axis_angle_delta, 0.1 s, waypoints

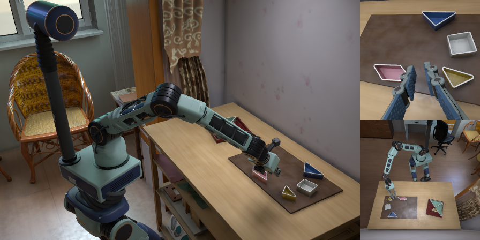R 445 -523 99, 66 1 -75, 2 -100 0, 20. Base. Camera -702 -1068 1009, 65 60 -47, 66 -75 -5

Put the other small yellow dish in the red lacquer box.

position: -2.8 -4.1 -0.2; rotation: 0.00 0.00 1.00 7.5
base: 0.0 0.0 0.0
